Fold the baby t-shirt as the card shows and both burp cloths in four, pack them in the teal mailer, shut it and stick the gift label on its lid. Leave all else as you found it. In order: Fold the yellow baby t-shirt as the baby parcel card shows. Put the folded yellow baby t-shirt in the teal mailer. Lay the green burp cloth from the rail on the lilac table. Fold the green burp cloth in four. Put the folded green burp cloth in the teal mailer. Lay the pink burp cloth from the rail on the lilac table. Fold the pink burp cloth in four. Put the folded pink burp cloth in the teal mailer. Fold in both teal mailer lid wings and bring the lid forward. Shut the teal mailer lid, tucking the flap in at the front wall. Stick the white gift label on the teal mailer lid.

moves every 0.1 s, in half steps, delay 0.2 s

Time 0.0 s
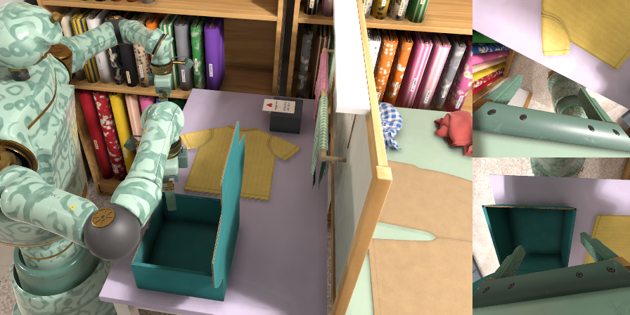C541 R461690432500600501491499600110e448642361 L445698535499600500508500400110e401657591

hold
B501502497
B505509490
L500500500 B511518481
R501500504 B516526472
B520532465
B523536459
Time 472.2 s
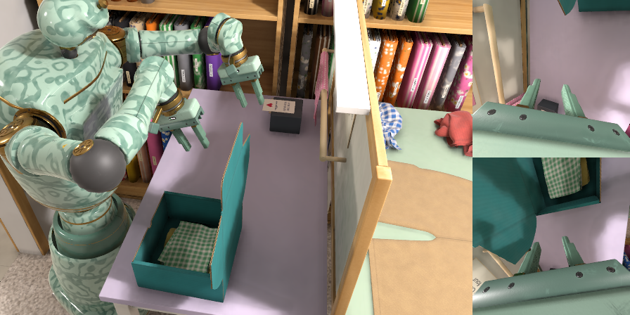C541 R478670455539592499411538525043e445621386 L518668497535593486413538531043e482656564

R520492557500508497500 L575496544494508497500
R514496542499506499500 L555498533497508497500
R510496527499504499500 L537498520497506497500
R504498513 L518498507
R499498504501502499500
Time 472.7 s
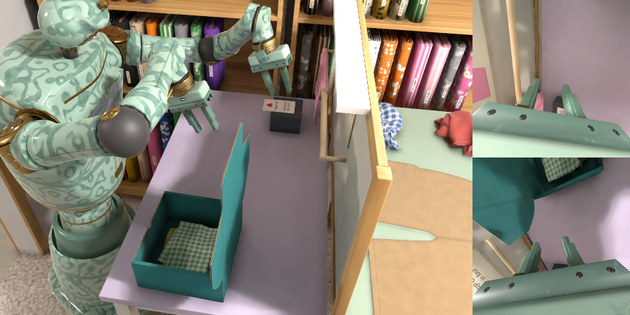C541 R483669469541591494414541530043e451617401 L537668508535591479416540537043e481662563

L499498499
hold
R500498500
hold
hold
L499496499
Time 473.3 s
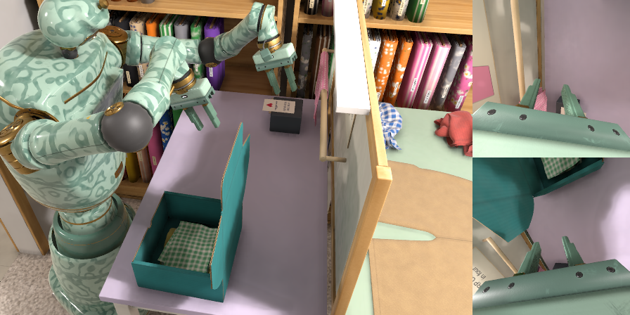C541 R483668470541591494414541531043e451617401 L538668509535591478417541537043e481663562

hold
hold
hold
B501502502
B505507508
B508513513
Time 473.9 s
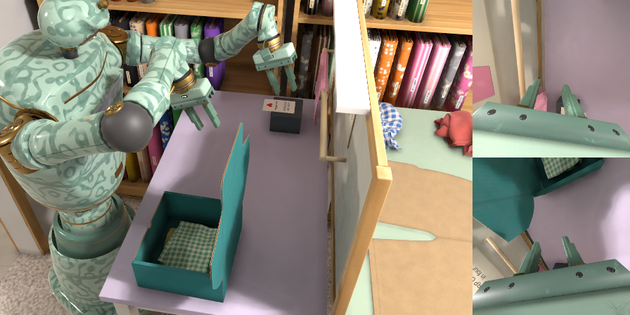C541 R483668470541591494414541531043e451617402 L538667509535591479417541537043e481662563

B509514515
B506509510
hold
B501501501
hold
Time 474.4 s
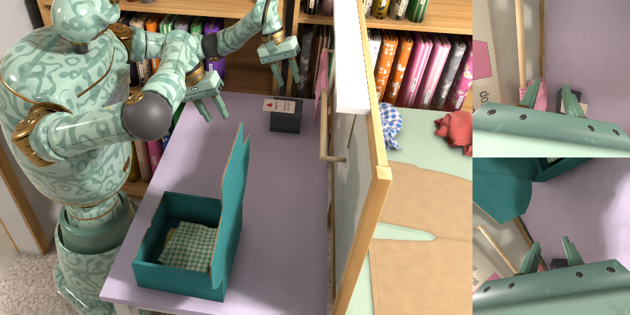C541 R488669479541591496413541528043e458617409 L542667520536591480415541533043e483663571

B502503503
B502504504
B503504505
B503504505
B504505506
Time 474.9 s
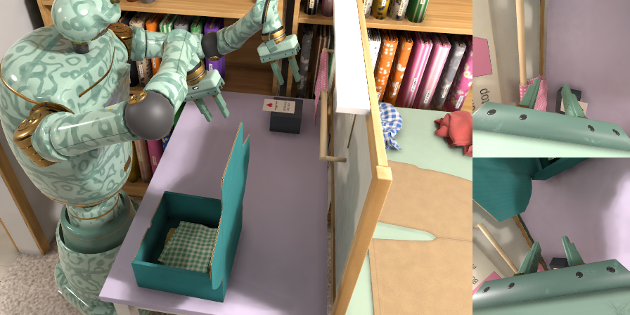C541 R489668481542591496413541527043e460617411 L542667522536591480415541533043e483662573

B504506506
B504507507
B504508508
B505508508
B506508509
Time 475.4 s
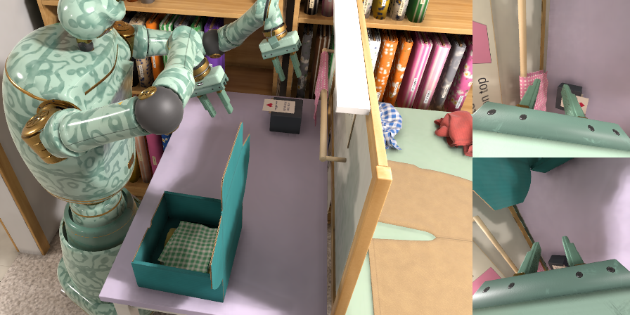C541 R492668487542591497412541525043e465617416 L544667529537591481414541531043e483662579

B506508509
B506509510
B506509510
B506509510
B506509510
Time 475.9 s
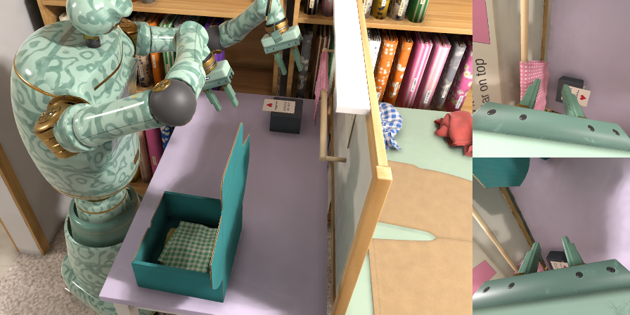C541 R496668495542591499412541522043e471617423 L547667539537591482413541528043e484662586

B506510510
B506510510
B506510510
B506509510
B506508510
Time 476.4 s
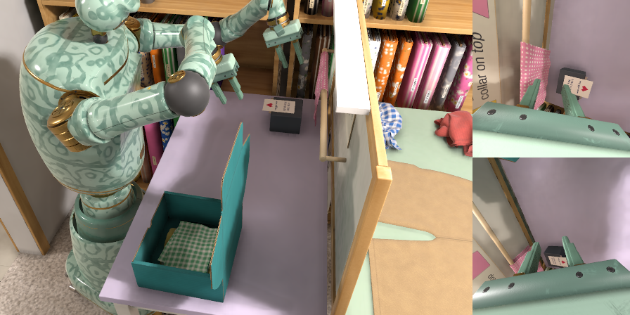C541 R500668504542591500411541519043e477617431 L549667549538591484412541524043e485662595

B506508509
B506508509
B505508508
B504507508
B504507507
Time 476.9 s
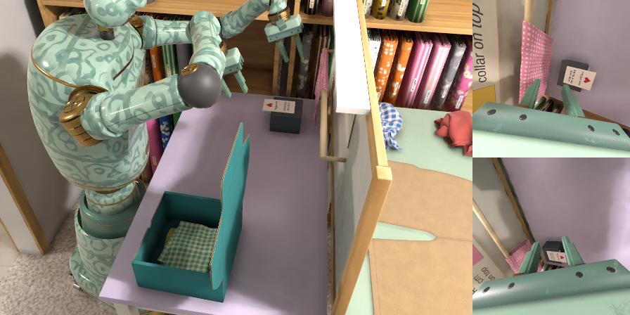C541 R503668512542591502410541516043e483617438 L550667559539591485411541521043e485662602

B504506506
B504505505
B503504505
B503504504
B502503503
